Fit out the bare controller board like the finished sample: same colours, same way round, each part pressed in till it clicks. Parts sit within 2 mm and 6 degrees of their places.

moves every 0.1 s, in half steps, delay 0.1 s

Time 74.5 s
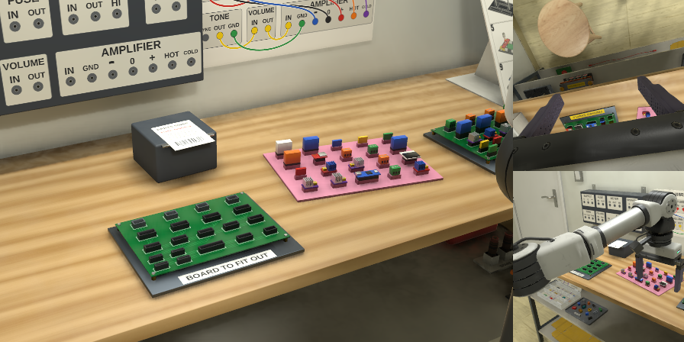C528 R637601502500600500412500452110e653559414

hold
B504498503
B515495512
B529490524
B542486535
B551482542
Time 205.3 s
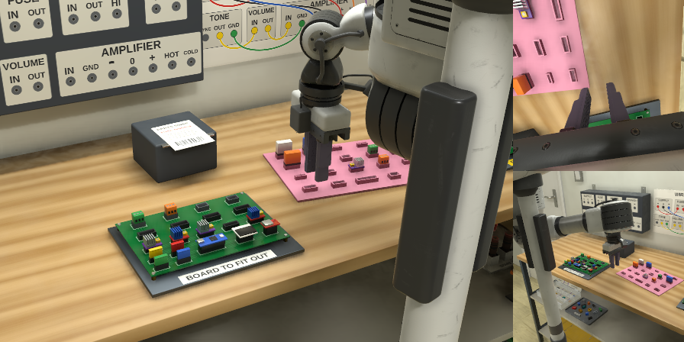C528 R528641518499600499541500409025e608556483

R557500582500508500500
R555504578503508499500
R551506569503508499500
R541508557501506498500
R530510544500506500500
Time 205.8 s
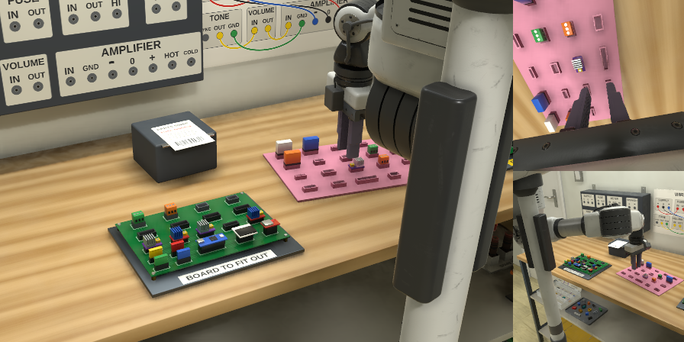C528 R543642538499600500534500406025e610558483

R519512531
R511512517
R505510507
hold
hold
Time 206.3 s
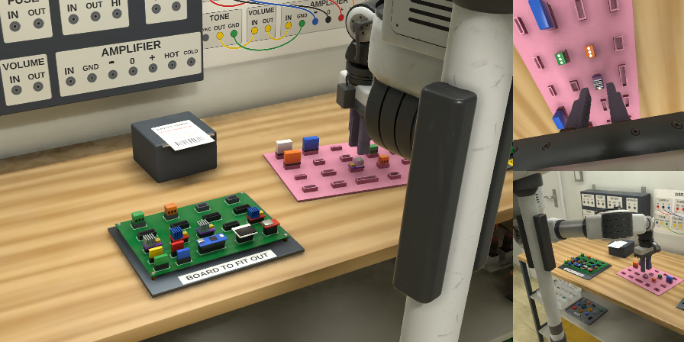C528 R546645544499600500532500405025e609560484

hold
hold
R500512500501500498500
R500522500
R498526499
R500524500
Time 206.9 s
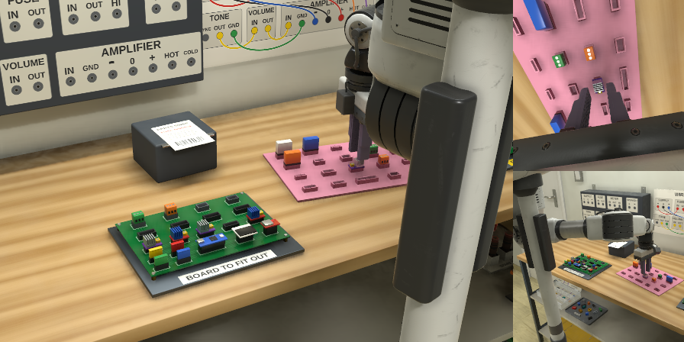C528 R546648544500600500532500405025e609562484

R500520500
R500514500
hold
R500504500
R500502500500500500475
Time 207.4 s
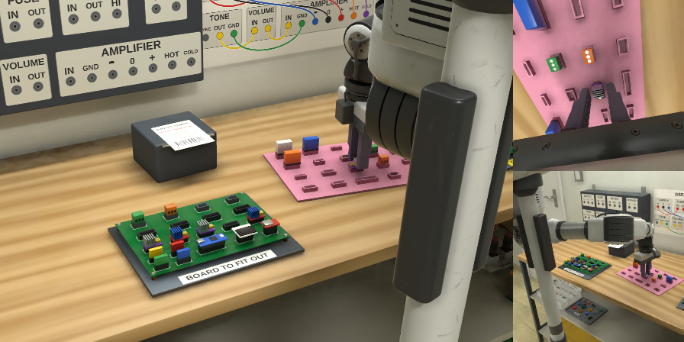C528 R546652544500600500532500405025e609564485

hold
hold
hold
hold
hold
hold
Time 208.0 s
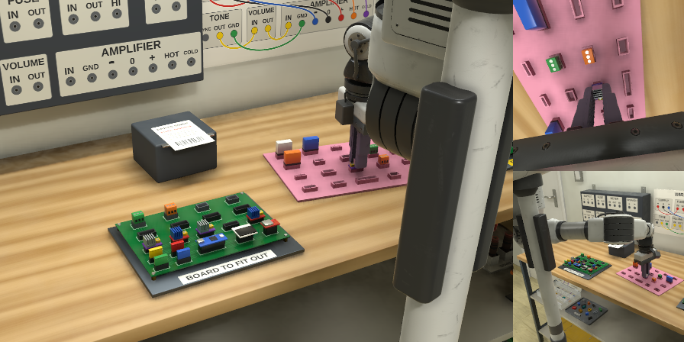C528 R546652544500600500532500405013e609564485

hold
R500492500
R498484499
R494478494
R486474488500496500500
R475476475500482500500
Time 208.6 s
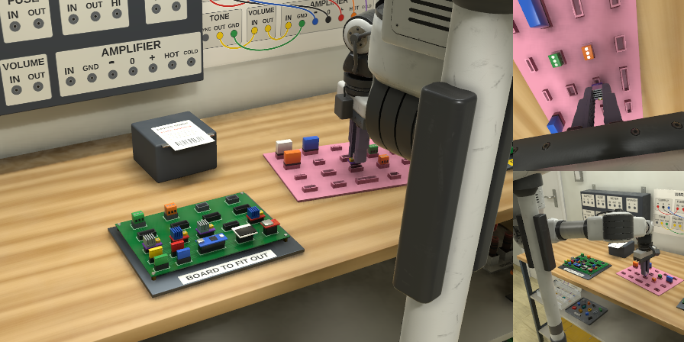C528 R545647543500600500533500406013e609561484

R463482464498462499500
R455486457498442499500
R450488454500428500500e495496504
R451490452500418500500e494502506
R449490451500412500500
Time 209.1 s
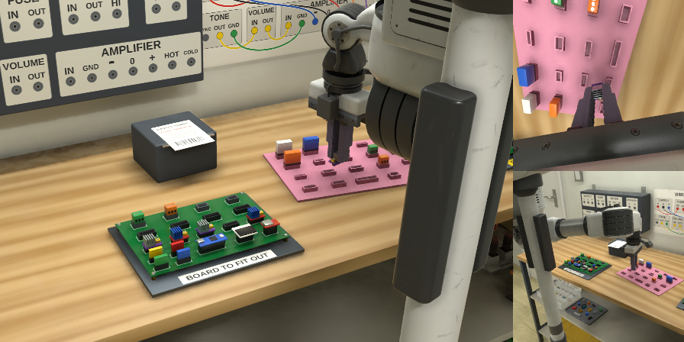C528 R533643531500600501578500437013e607559485

R449492451500408500500
R449494451498408499500
R449494451498408499500
R449494451499408502500
R449494451499408502500
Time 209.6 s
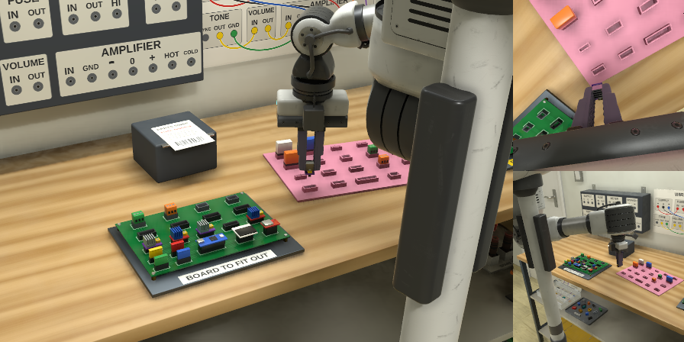C528 R521642519501600501600499509013e604558489

R449494451500410500500
R449494451500410500500
R449496451500408500500
R449496451498408499500e464508528
R449496451498408499500
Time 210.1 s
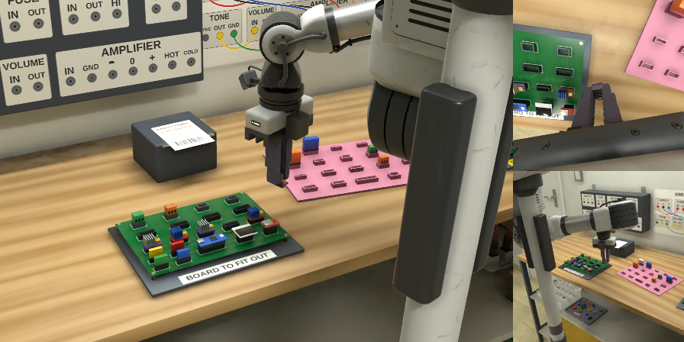C528 R508640506500600501558499581013e596558494

R448498449499410502500
R450500450499410502500
R454502456500414500500
R460504462500422500500
R469506469498436499500
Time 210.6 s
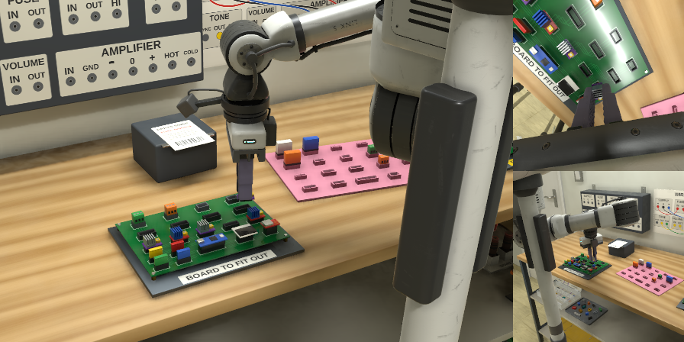C528 R495640493499600500480500598013e584559502

R478508478498450499500
R486510488499472502500
R494510494
R499506497500500500500
hold
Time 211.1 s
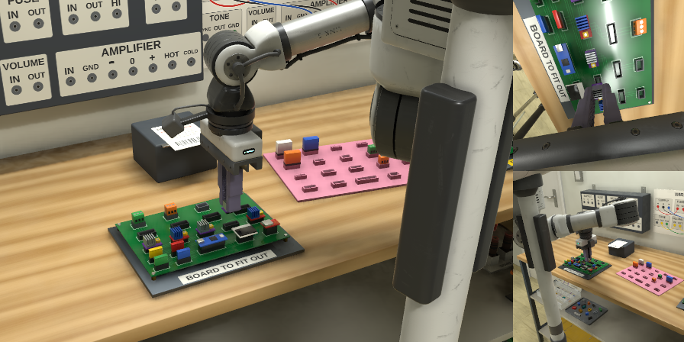C528 R491642489499600499452500588013e578561505

hold
hold
R499508502
R499516502
R500518500
R500516500
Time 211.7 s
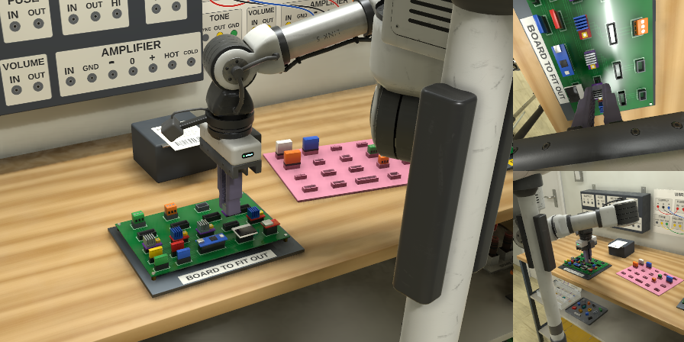C528 R491644489499600499452500588013e577562506

R500516500
R500516500
R500518500
R500524500
R500534500
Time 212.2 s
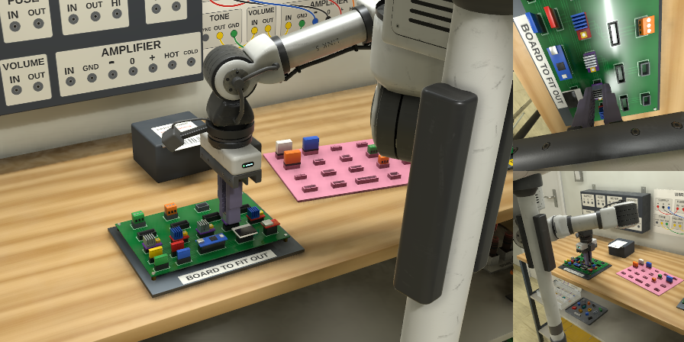C528 R491648488499600500452500588013e576564506

R500540500
R502536501501500498500
hold
R502522501
R501510503
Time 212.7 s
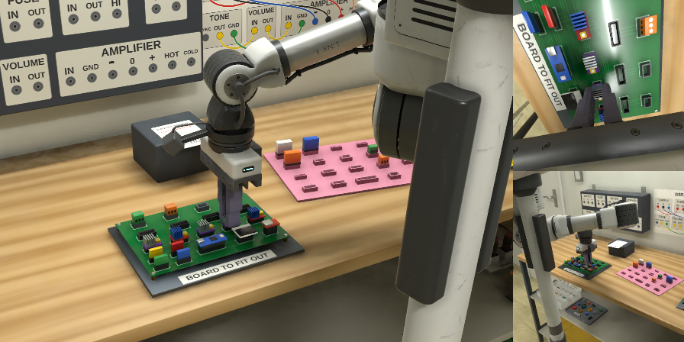C528 R491649488499600500452499588013e576564506

R499502502
R499498502500500500500
hold
hold
R499496502500500500510
R499496502500500500507
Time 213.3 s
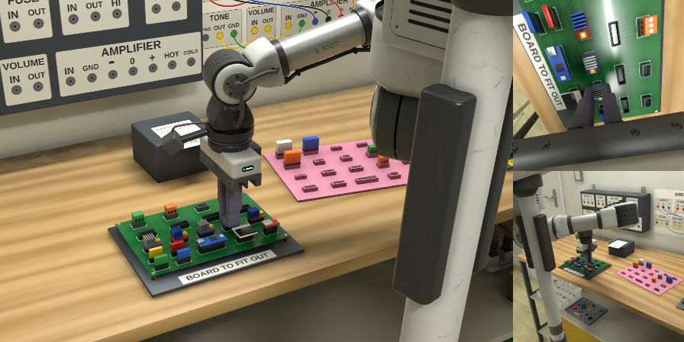C528 R491649488499600499452500588013e576564506

hold
hold
hold
hold
R501500498
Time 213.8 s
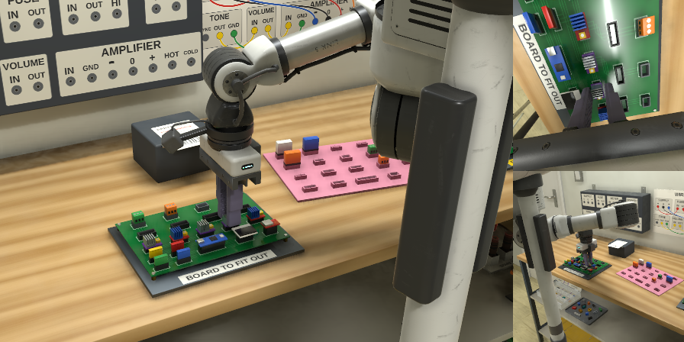C528 R490648489499600500452500588020e576564506

R501490498
R503480502
R516472513
R531472526500500500503e538486480
R550478542500502500500e558490470
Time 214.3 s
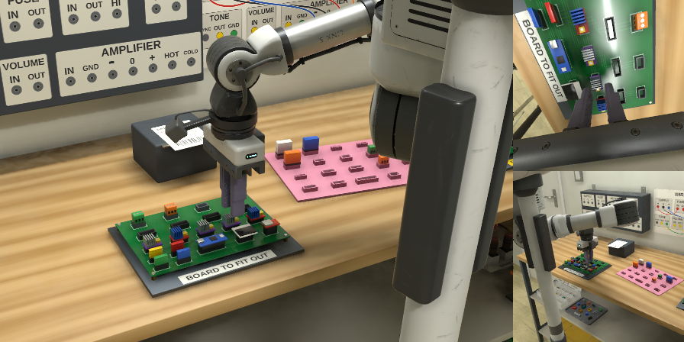C528 R493643491499600500452500588020e578561505

R565486556e570490461
R578492566500504500500e576490453
R584494572500506500500e574492449
R586496573500508500500e564496451
R584498572500508500500e556496453
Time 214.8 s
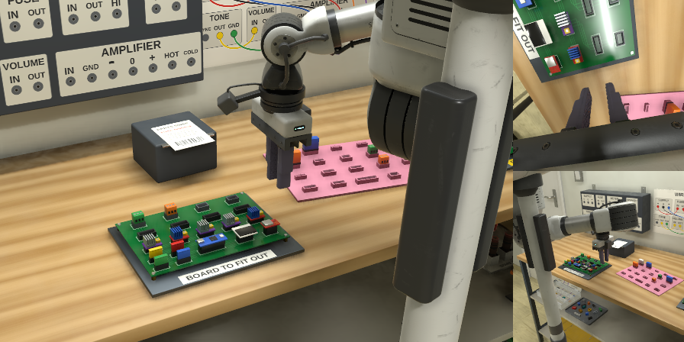C528 R514640509499600500456500590023e600558491

R584500572501506498500e546498459
R586500573501506498500e539502462
R586502573500508500500
R584502572500508500500
R584502572501506498500
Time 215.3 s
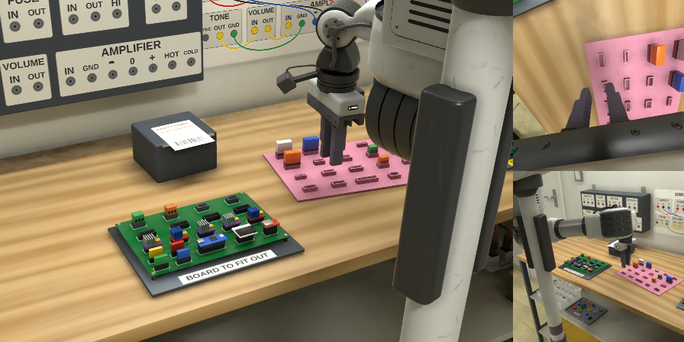C528 R534640527499600500461500592023e609559483

R584504572501506498500
R576506565500506500500
R567508557500506500500
R553510545501506498500
R539512533501504498500
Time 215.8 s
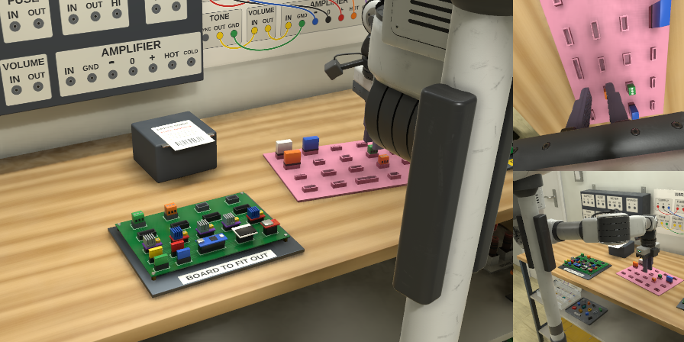C528 R554642544499600500466500594023e613561479

R523514520
R513514510
R504508505
hold
hold
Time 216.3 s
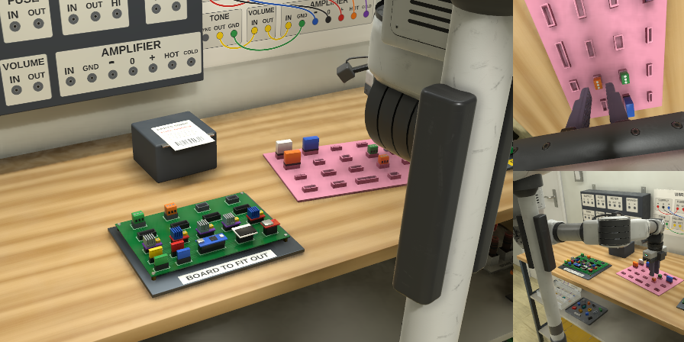C528 R558645548500600500468500595023e613563480

R500500500
R500502500
R501512498500502500500
R499522497
R498526499
R500526500
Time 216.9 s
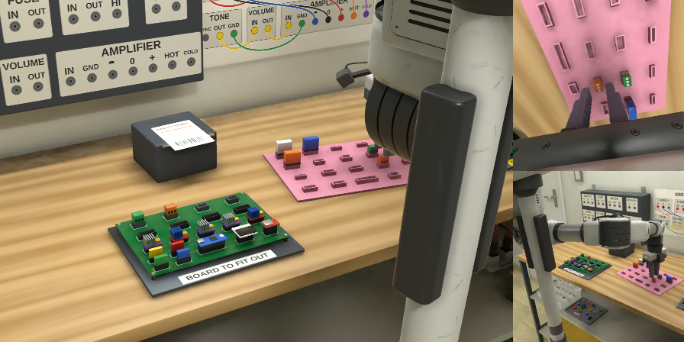C528 R558648548500600500468500595023e613565480

R500520500
R500514500
R500508500
R500504500
hold
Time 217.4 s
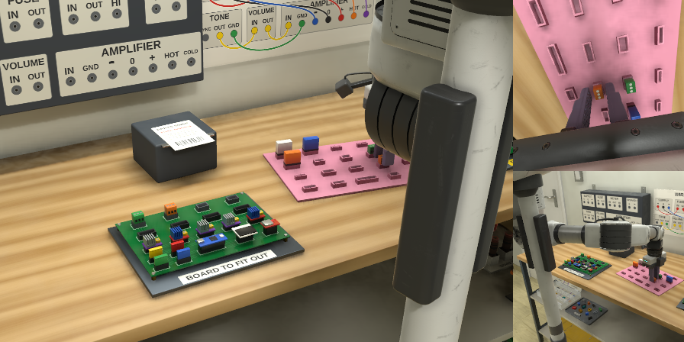C528 R558652548500600500468500595023e613567480

R500500500502500501477
hold
hold
hold
hold
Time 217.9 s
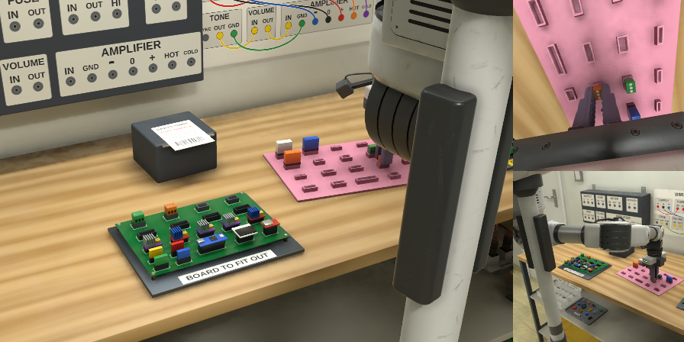C528 R558652548499600501468499595011e613567480

hold
R500494500
R500484500
R490476494
R470472484500498500500
R449474472498496499500
R432478462498496499500
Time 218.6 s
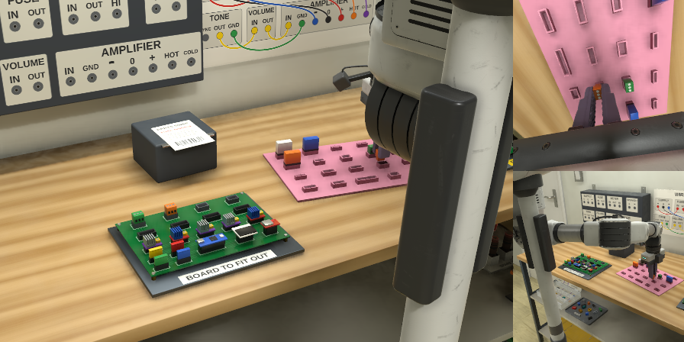C528 R554647546500600501467499595011e613563480

R418484454500494500500
R407486449499494502500e478496524
R402488446499494502500
R402490446500494500500
R402492446500494500500
